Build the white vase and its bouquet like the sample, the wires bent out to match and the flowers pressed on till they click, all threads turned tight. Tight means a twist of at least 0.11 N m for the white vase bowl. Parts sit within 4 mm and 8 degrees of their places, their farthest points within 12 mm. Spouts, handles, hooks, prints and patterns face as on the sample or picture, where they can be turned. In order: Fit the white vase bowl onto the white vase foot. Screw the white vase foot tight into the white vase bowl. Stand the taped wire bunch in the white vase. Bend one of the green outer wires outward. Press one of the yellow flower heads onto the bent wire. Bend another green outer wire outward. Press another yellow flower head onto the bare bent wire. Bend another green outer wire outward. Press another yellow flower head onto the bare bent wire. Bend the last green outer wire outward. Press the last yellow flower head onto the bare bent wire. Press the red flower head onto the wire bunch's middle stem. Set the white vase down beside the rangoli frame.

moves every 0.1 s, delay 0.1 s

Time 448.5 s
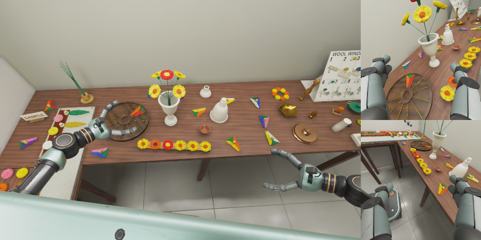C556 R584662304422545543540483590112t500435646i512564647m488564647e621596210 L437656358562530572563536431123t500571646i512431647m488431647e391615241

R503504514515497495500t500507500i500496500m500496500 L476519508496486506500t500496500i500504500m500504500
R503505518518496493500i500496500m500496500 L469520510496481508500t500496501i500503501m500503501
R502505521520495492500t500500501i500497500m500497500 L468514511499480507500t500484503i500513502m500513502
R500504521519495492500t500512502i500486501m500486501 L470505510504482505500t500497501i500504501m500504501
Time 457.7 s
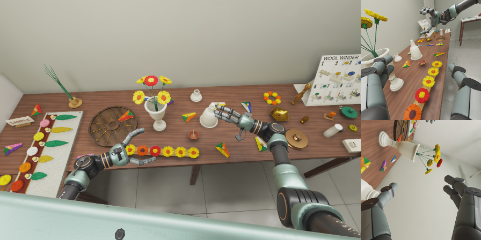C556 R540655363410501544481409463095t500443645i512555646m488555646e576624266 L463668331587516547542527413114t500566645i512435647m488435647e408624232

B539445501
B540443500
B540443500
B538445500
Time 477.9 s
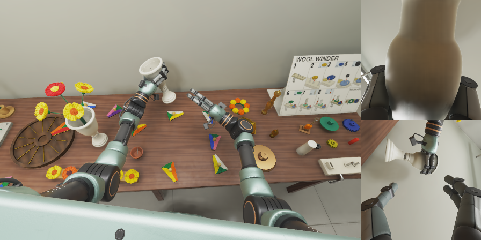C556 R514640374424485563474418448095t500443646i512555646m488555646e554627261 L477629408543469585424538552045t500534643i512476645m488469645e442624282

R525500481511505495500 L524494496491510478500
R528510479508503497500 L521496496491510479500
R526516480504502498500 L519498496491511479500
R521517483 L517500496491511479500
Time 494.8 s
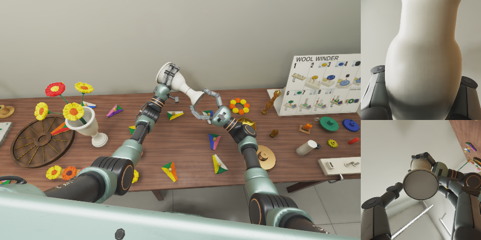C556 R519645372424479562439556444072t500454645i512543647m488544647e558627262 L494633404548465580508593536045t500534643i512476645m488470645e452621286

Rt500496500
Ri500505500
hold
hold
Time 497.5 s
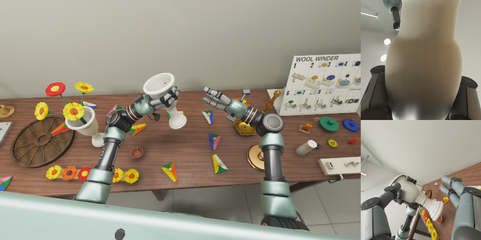C556 R523620359417496555525586545083t500449645i512550647m488549647e563630249 L492609355585458532476524594045t500534643i512476645m488470645e435631258

R502482491524502478500 L504512448509505512500
R502482491525503478500 L504513449508505511500
R502483491524503478500 L503512452507506510500
R503484490523503478500 L502510459506505509500
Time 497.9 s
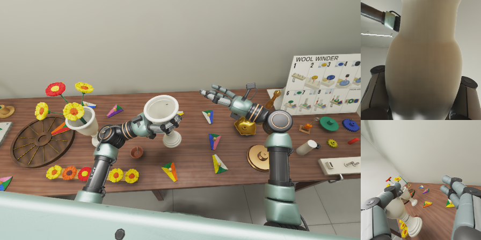C556 R524613356419503559551552568083t500449645i512550647m488549647e563631246 L494616333593470522479508598045t500534643i512476645m488470645e430631243

R504485490523503478500 L502509466504504507500
R503487491519502482500 L502506476503503505500
R503490493515501486500 L501503485502503503500
R502493495511501490500 L501501493
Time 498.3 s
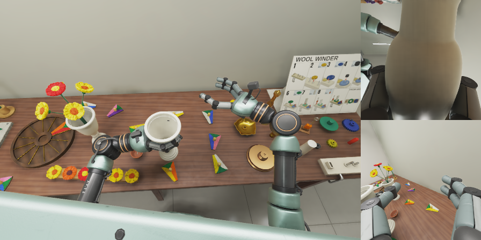C556 R526607353423508563563513576083t500449645i512550647m488549647e564631243 L495619320596478515484500599045t500534643i512476645m488470645e427630233

R501495497507501493500
L500499499500500501500
R500498498
hold
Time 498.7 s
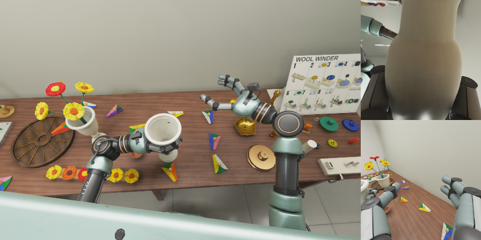C556 R526606352424509565565501576083t500449645i512550647m488549647e564632241 L495620319597479514485500599045t500534643i512476645m488470645e426629232

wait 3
L501499499
hold
hold
L500499499
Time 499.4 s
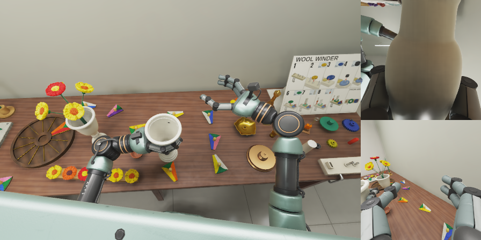C556 R526606352424509564565501576083t500449645i512550647m488549647e564632241 L496620319597479514485500599045t500534643i512476645m488470645e427629232

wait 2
R500497499 L500497499
R500490499e500491501 L500491499e500491500
R500482499e500482500 L500482499e500482500
R500475498e500477501 L500475498e500477500
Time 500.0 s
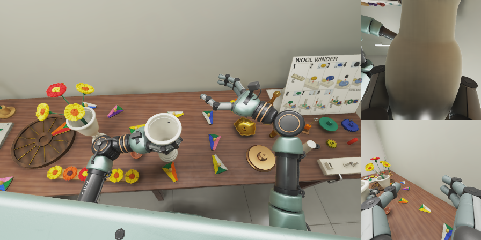C556 R526605352424509564565501576083t500449645i512550647m488549647e564633242 L495620319597479514485500599045t500534643i512476645m488470645e426631232

R500473498e501478502 L500472498e499478500
R500475499e500479502 L500475499e500479501
R500478499e500479501 L500478499e500479501
R500482499e499479499 L500482499501500500500e501479500
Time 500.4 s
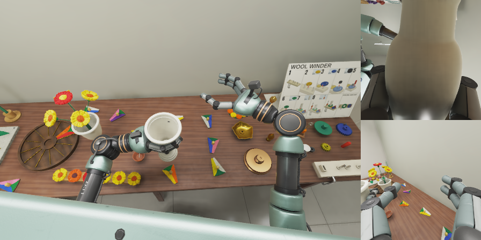C556 R526604352424509564565501576083t500449645i512550647m488549647e564631242 L495619319597479514485500599045t500534643i512476645m488470645e426629233

R500490499e499485498 L500489499e502485500
hold
hold
hold
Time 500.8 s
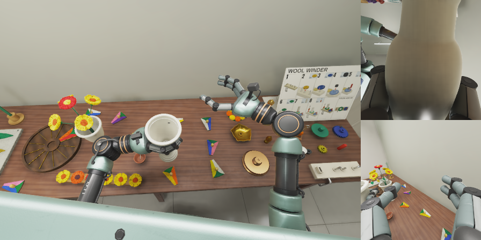C556 R526606352424509564565501576083t500449645i512550647m488549647e564631241 L495620320597478514485499599045t500534643i512476645m488470645e427629233

hold
hold
R500498498
B498504504
B493513514
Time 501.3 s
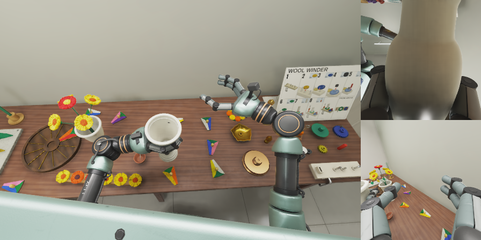C556 R526606352424509565565501576083t500449645i512550647m488549647e564632241 L495620319597478514485499599044t500534643i512476645m488470645e427630233

B486525526
B479536537
B474544546
B470550553
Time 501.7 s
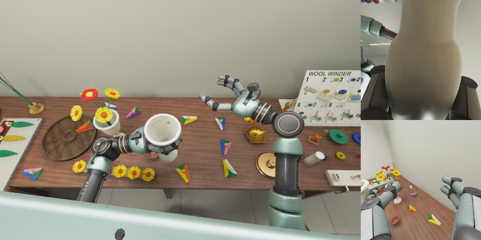C556 R525606352424509564565501576083t500449645i512550647m488549647e564631240 L494620319597479514485499599044t500534643i512476645m488470645e427629233

B467554558
B466556560
B466555560
B468552557
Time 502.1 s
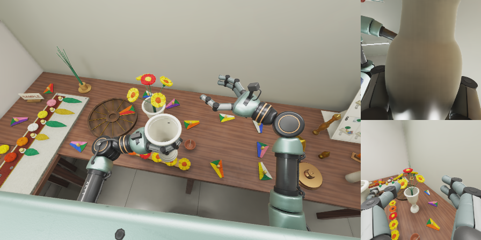C556 R526606352424509564565501576083t500449645i512550647m488549647e568631241 L495620319597478514485499599044t500534643i512476645m488470645e430629235

B471547551
B477539542
B482531534
B489520522
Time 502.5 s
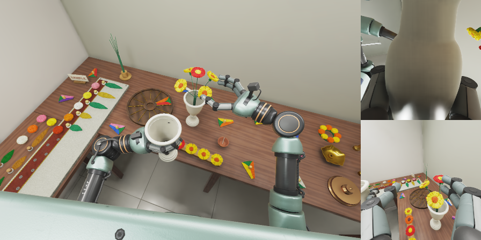C556 R527606352424509565565501576083t500449645i512550647m488549647e568632242 L496620320597478514485499599044t500534643i512476645m488470645e431630235

B495509511
B503504505
B511506509
B520514517
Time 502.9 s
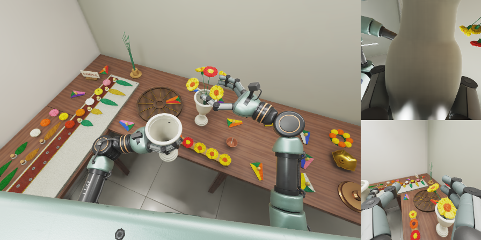C556 R526606353424509565565501576083t500449645i512550647m488549647e565632242 L496620320597479514485499599044t500534643i512476645m488470645e427630233

B528521525
R493500504500500499500 B535528532
R494500503 B542533538
B547537543
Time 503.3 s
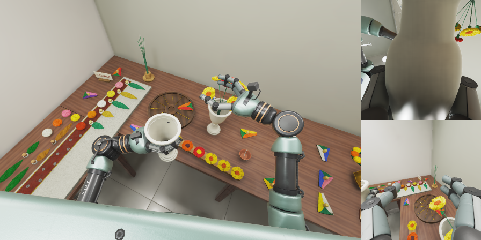C556 R526606353424509565565501576083t500449645i512550647m488549647e565632239 L495620320597478514485499599044t500534643i512476645m488470645e427630232

B550539546
B552542549
B554542550
B553541549
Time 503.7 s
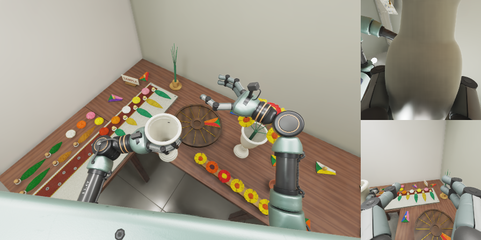C556 R526606352424509565565501576083t500449645i512550647m488549647e565631237 L495620320597479514485499599044t500534643i512476645m488470645e428630231

B551540548
B549539546
B544535541
L500499498 B537529534
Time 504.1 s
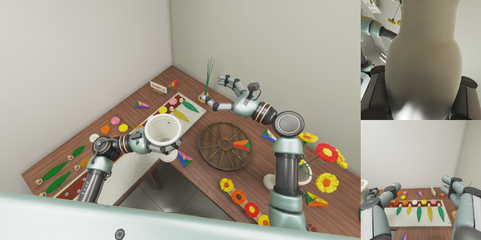C556 R526606352424509565565501576083t500449645i512550647m488549647e566631237 L495620319597478514485499599044t500534643i512476645m488470645e428629230

B530523529
B522516521
B514510513
B507505505
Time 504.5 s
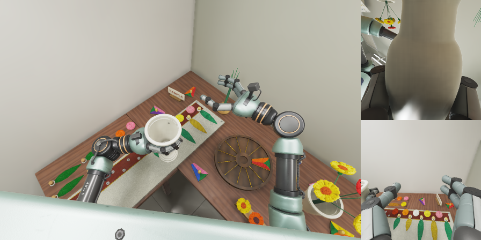C557 R526606351424509565565501576083t500449645i512550647m488549647e565631238 L496620318597478514485499599044t500534643i512476645m488470645e428629230

hold
hold
hold
hold
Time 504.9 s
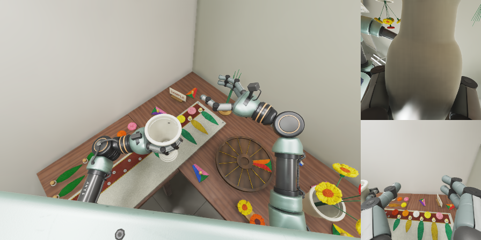C556 R526606352424509565565500576083t500449645i512550647m488549647e564632241 L495620319597478514485499599044t500534643i512476645m488470645e426629233

hold
hold
hold
hold
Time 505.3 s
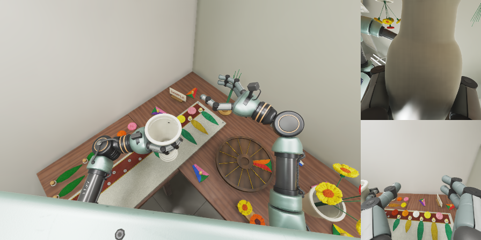C556 R526606352424509565565501576083t500449645i512550647m488549647e564631241 L496620319597478514485499599044t500534643i512476645m488470645e427630232

hold
hold
hold
R502503503500501500500t500510500i500492500m500492500
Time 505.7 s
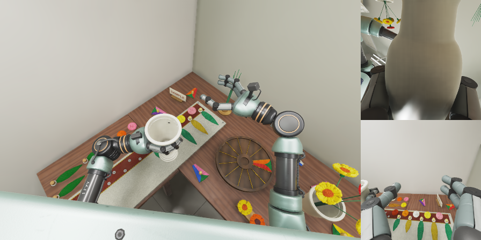C556 R526606352424509565565501576083t500449645i512550647m488549647e564632242 L495620319597478514485499599044t500534643i512476645m488470645e427630233

R504508507500502501500t500514500i500488500m500488500
R508515513501503502500i500488500m500488500
R512522518501505502500t500506500i500488500m500488500
R517530525501508503500t500509500i500488500m500488500
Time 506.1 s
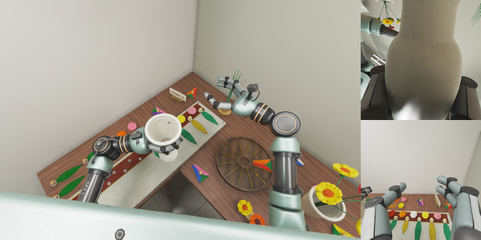C556 R529611357426507567567501574060t500462646i512540647m488539647e565631242 L496620319597478514485499599044t500534643i512476645m488470645e427630233

R521536530500510503500t500511500i500488500m500488500
R524541532500512502500t500512500i500489500m500494500
R527542531500513501500t500505500i500495500m500494500
R528542529499514500500i500499500m500498500
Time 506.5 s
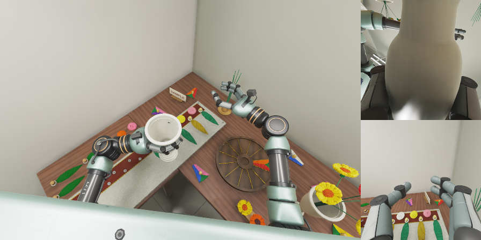C556 R538627370437504577577504563037t500472646i512527647m488528647e566631245 L495620319597478514485499599044t500534643i512476645m488470645e427630232

R529543528498515499500t500506499i500495499m500493499
R530544527497517498500t500501500i500499500m500499500
R530543525496517497500t500507498i500494499m500495499
R530543522495517496500t500499500i500500501m500501500
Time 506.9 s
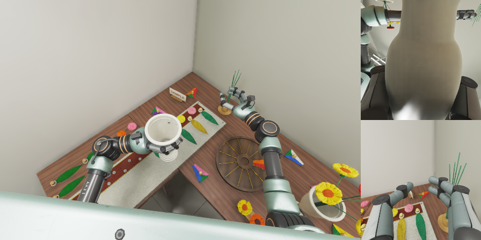C556 R551646383455508589589504545031t500476645i512524646m488523646e566630252 L495620319597479514485499599044t500534643i512476645m488470645e427630232

R529541519494516496500i500501500
R525536515494514496500i500502500
R520529512495511496500i500501500
R513519507496508497500
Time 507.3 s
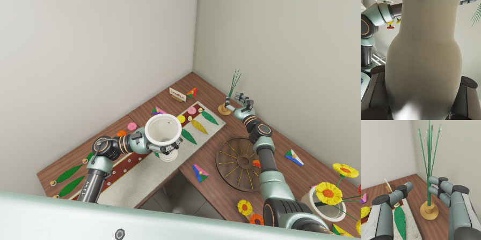C556 R563663391476517595597502525031t500475645i512524646m488524646e566627259 L495620319597479514485499599044t500534643i512476645m488470645e427629232

R508512504497505498500
hold
R501501499
R500499499
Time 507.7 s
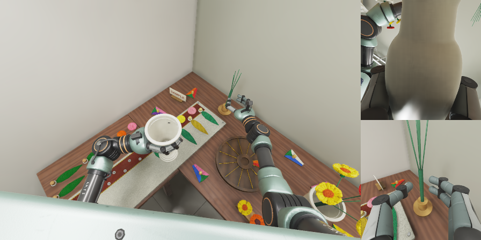C556 R566668393482521596598500519032t500475645i512524647m488524646e566626263 L495620319597478514485499599044t500534643i512476645m488470645e427629232

R500499499
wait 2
R499499502500501500500
R499499506
R498499511
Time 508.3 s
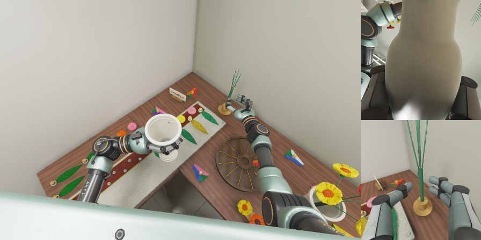C556 R566668393482521596598500518032t500475645i512524647m488524646e566626264 L495620319597478514485499599044t500534643i512476645m488470645e427629232

R498500515
R497500518
R497500518
R497500513
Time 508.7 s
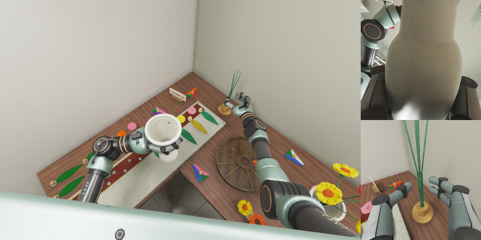C556 R565668399482521596598500518032t500475645i512524647m488524646e565622272 L495620319597478514485499599044t500534643i512476645m488470645e427629232

R498499508
hold
R500498500
hold
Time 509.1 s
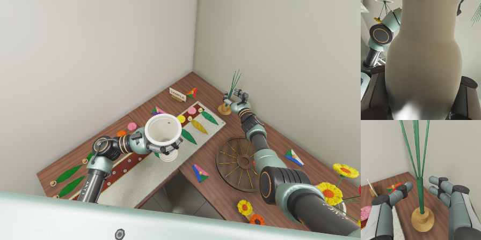C556 R564669404482521596598500518032t500475645i512524647m488524646e565618278 L495620319597478514485499599044t500534643i512476645m488470645e427629232

hold
Rt500504500i500496500m500496500 Lt500472493i500513497m500527491
Ri500495500 Lt500473494i500512498m500526492
Rt500504500i500495500m500495500
Rt500504500i500495500m500495500 Lt500474494i500511499
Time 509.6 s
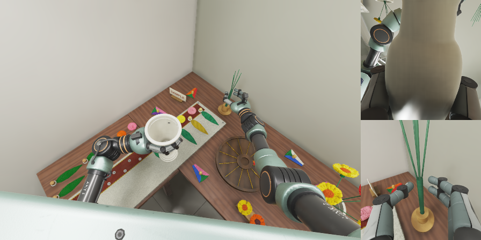C556 R564669404482521596598500518027t500478645i512522647m488522646e565618278 L495620319597478514485499599045t500535644i512476644m488470645e427629232

Rt500504500i500495500m500496500 Lt500474494i500510499
Rt500504500i500495500m500496500 Lt500475494m500525492
Rt500504500i500495500m500495500 Li500511498
Rt500504500i500495500
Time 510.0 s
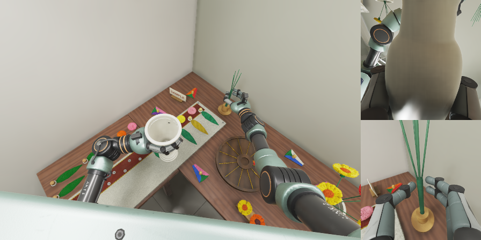C556 R564669404482521596598500518017t500482645i512516647m488517646e565618278 L495620319597478514485499599045t500535644i512475645m488470645e427629232

Rt500504500i500495500m500495500
Rt500504500i500495500m500495500
Rt500499500i500499500m500495500
Rt500505498i500495498m500496498
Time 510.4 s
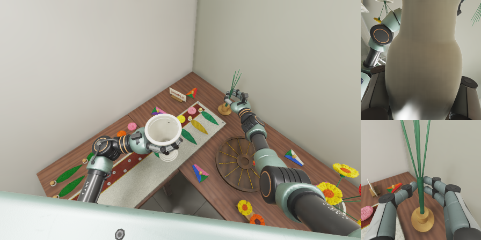C556 R564669404482521596598500518009t500485646i512512647m488513647e565618278 L495620319597478514485499599045t500535644i512476645m488470645e427629232

Rt500516493i500488495m500489495
Rt500526486i500481490m500483491
Rt500527485i500480490m500482491 L500499499
R500496498i500480490m500481491 L500502503
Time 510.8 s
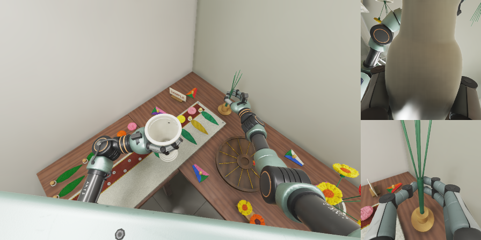C556 R564669404482521596598500518006t500487645i512510646m488511646e565618278 L495620319597478514485499599045t500535644i512476645m488470645e427629232

R500492499t500524487m500480491 L501506507
R500487499 L502511514500500501500
R500481499 L504516521
R499477498 L506522529
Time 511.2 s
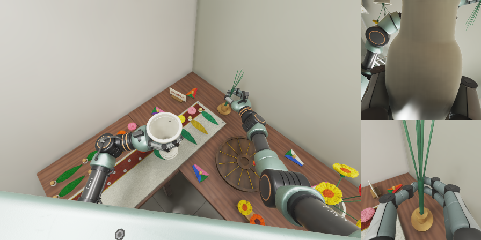C556 R564665404482521596598500518005t500488644i512509646m488511646e565619276 L496624324597479514485499599045t500535644i512476645m488470645e428630236

R499471499 L508526535500500502500
R498469500 L511527539499500502500
R495466501501498501500 L515526540499501502500
R490464503501495501500t500518491i500485493m500483492 L519523539499503501500
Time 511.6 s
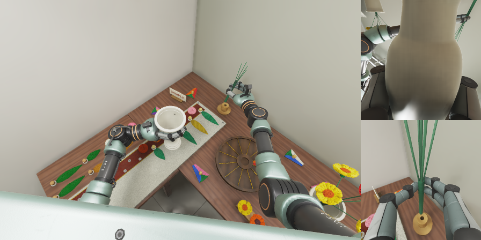C556 R564654404482521596598500518004t500489644i512509646m488511646e564622271 L500635340597480514486500599045t500535644i512476645m488470645e434632251

R486461506502493502500t500516493i500487494m500485493 L522520537499504501500
R480459508503490502500 L521515531499504501500
R475458508503488503500 L519510524499504501500
R471456507503486503500 L514506516499503500500
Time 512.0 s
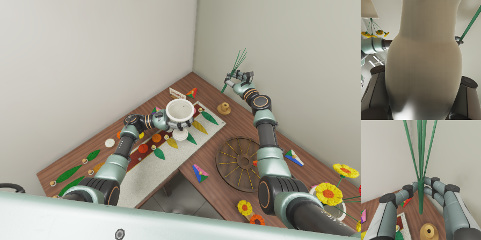C556 R557638407471517594596502530005t500488644i512509646m488511646e564622272 L509644354598480508492501600045t500535644i512476645m488470645e442628273

R469455505504485502500 L510502509
R468457501504484502500
R467456497503483502500 L501498499500500501500
R467459493503482501500
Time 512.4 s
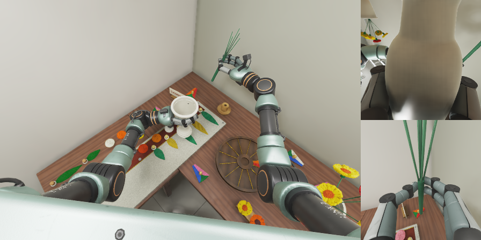C556 R543620409450512586587503550005t500488644i512509646m488511646e563618278 L512645358598479506494501600045t500535644i512476645m488470645e446624282

R468461490503481500500
R468463486502481500500
R469467482502481500500t500519490i500485493m500483492
R470470477502480499500t500516492i500487494m500485493 L500499499
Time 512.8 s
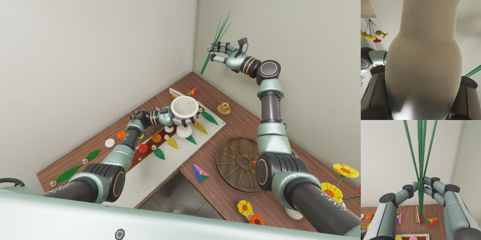C556 R529604404429509570570501571005t500488644i512509646m488511646e562613284 L512645358598480506494501600045t500535644i512476645m488470645e446624282

R471474474501480498500
R473478471501480498500t500517492i500486494m500484493
R476482469500480498500t500520490i500484493m500482492
R480487467500481498500t500522488i500482491m500480490
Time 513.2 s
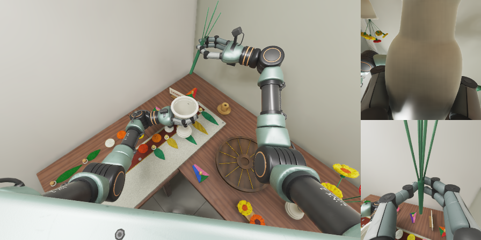C556 R517594393412510547547498588004t500488644i512509646m488511646e561610288 L512645358598480506494501600045t500535644i512476645m488470645e446624282

R481489464500481497500t500520490i500484493m500482492
R483493462499481497500t500522488i500482491m500480490
R485495461499480497500t500523488m500479490
R489499461499481497500
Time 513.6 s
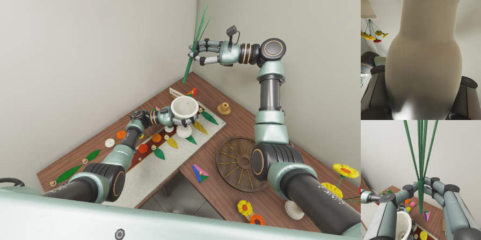C556 R509591377403514521521498598004t500489644i512509646m488511646e559609290 L512645358598480506494501600045t500535644i512476645m488470645e446624282

R491501463499482496500
R494503467498484497500t500520489i500483492m500481491
R495502472499487498500t500520489m500479490
R497502480499491498500t500515492i500487494m500488495
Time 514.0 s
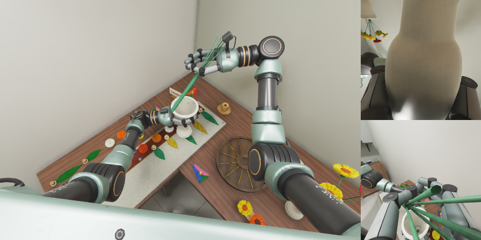C556 R505592363402519497497500600000t500498640i512502643m488502643e557609290 L513645358598480506494501600045t500535644i512476645m488470645e446624282

R498501487499494498500
R500500493
R500499497t500495505i500502503m500502503
Rt500496504
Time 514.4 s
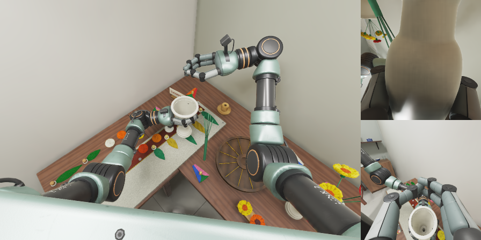C556 R505593358403521490490501599000t500498641i512502644m488502644e556609289 L513645358598480506494501600045t500535644i512476645m488470645e446624282

Rt500496503i500503502m500503502
Rt500507496i500493497m500493497
Rt500516491i500486493m500486493
Rt500510495i500491496m500491496
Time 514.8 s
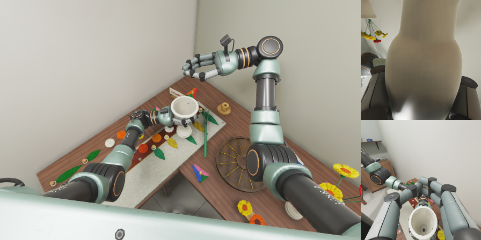C556 R505593358403521490490501599000t500496643i512503646m488504646e556609289 L512645358598480506494501600045t500535644i512476645m488470645e446624282

Rt500502499i500497499m500497499
Rt500498501i500500501m500501500
Ri500501500m500501500
Rt500499500
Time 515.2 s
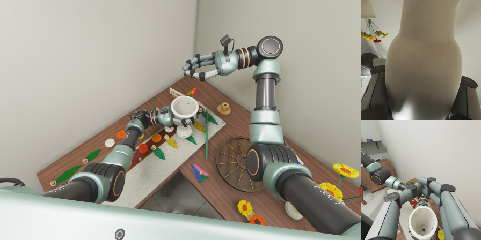C556 R505593358403521490490501599000t500496644i512503646m488504646e556609289 L512645358598480506494501600045t500535644i512476645m488470645e446624282

hold
hold
hold
hold
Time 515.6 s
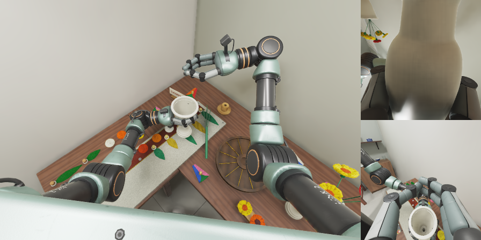C556 R505593358403521490490501599000t500495644i512503646m488504646e556609289 L512645358598480506494501600045t500535644i512476645m488470645e446624282

hold
Rm500499500
hold
hold
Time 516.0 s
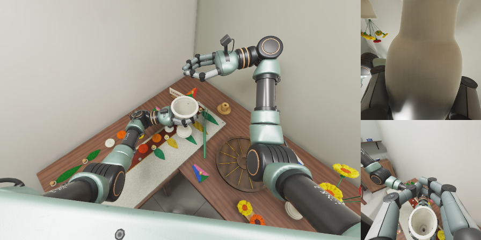C556 R505593358403521490490501599000t500495644i512503646m488504646e556609289 L512645358598480506494501600045t500535644i512476645m488470645e446624282

hold
hold
hold
hold
